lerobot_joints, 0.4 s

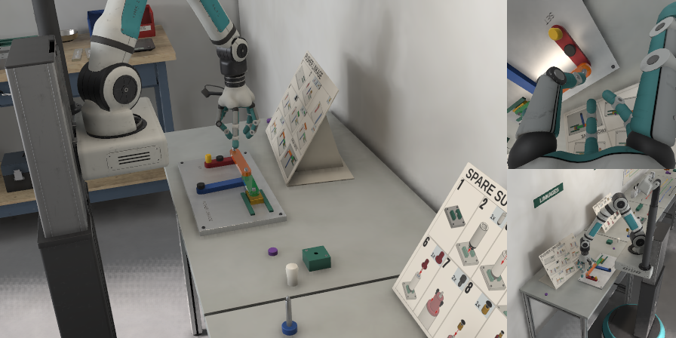R joints -32 22 127 1 31 33, 411 222 104, 0 1 -100, 100 -3 0, 39, tips 0 -28 147, 112 -36 130, 16 22 146, -16 22 146, -109 -35 132. Torso joints 749. Base. Camera 29 -1487 803, 21 88 -42, 96 -27 -7
{"j1.pos": -32.0, "j2.pos": 21.6, "j3.pos": 126.7, "j4.pos": 0.6, "j5.pos": 31.3, "j6.pos": 33.1, "grip.pos": 25, "thumb_x.pos": 0.0, "thumb_y.pos": -28.0, "thumb_z.pos": 146.6, "index_x.pos": 111.7, "index_y.pos": -36.4, "index_z.pos": 130.3, "middle_x.pos": 16.1, "middle_y.pos": 22.2, "middle_z.pos": 146.2, "ring_x.pos": -16.3, "ring_y.pos": 22.4, "ring_z.pos": 146.4, "little_x.pos": -109.4, "little_y.pos": -35.2, "little_z.pos": 132.5, "t1.pos": 749.0, "forward.pos": 0.0, "left.pos": 0.0, "turn_left.pos": 0.0}

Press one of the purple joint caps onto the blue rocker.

{"j1.pos": -31.6, "j2.pos": 21.1, "j3.pos": 127.3, "j4.pos": 0.8, "j5.pos": 31.1, "j6.pos": 32.5, "grip.pos": 25, "thumb_x.pos": 0.0, "thumb_y.pos": -28.1, "thumb_z.pos": 146.4, "index_x.pos": 113.1, "index_y.pos": -36.9, "index_z.pos": 128.7, "middle_x.pos": 16.5, "middle_y.pos": 22.3, "middle_z.pos": 145.9, "ring_x.pos": -16.0, "ring_y.pos": 21.9, "ring_z.pos": 146.4, "little_x.pos": -113.1, "little_y.pos": -36.2, "little_z.pos": 128.7, "t1.pos": 749.0, "forward.pos": 10.0, "left.pos": 32.6, "turn_left.pos": 0.0}
